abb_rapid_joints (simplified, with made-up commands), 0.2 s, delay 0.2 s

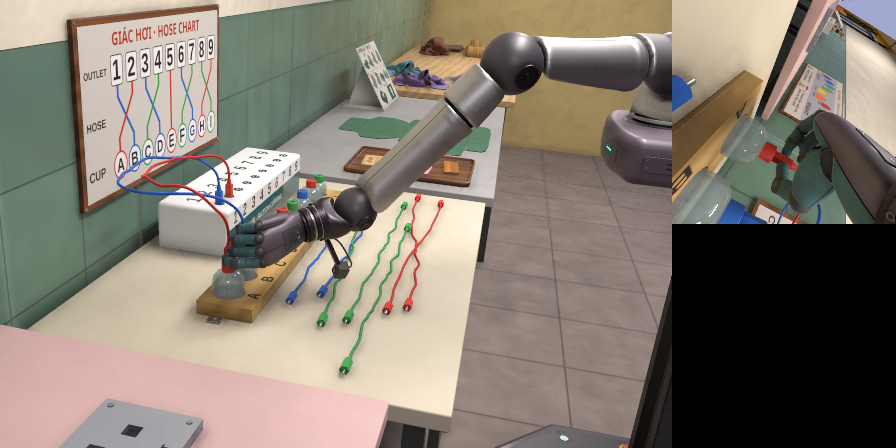R joints -35 90 -17 51 -10 -41 -60, 770 374 98, 97 1 -23, -2 100 -5, 2, tips 17 33 107, 18 56 108, 7 45 63, -11 43 56, -22 42 51. Torso joints 794. Base. Camera 368 1385 566, 19 -92 -35, -97 -23 6
MoveAbsJ [-35.0,90.2,-17.5,51.3,-10.1,-41.3,-60.0], v10, fine, tool0;
g_MoveTo 2.3;
Set_thumb [17.2,33.5,106.8];
Set_index [18.5,56.4,108.0];
Set_middle [6.6,45.2,62.7];
Set_ring [-10.6,43.3,56.1];
Set_little [-22.4,42.3,51.1];
Set_torso [794.0];
Set_base [0.0,0.0,0.0];

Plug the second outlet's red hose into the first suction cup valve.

MoveAbsJ [-35.0,89.7,-17.6,51.9,-10.4,-41.1,-59.9], v20, fine, tool0;
g_MoveTo 0.0;
Set_thumb [17.2,32.6,106.9];
Set_index [18.5,57.5,108.3];
Set_middle [6.1,45.2,62.6];
Set_ring [-10.3,43.1,55.4];
Set_little [-21.6,42.0,50.4];
Set_base [0.1,0.1,0.0];
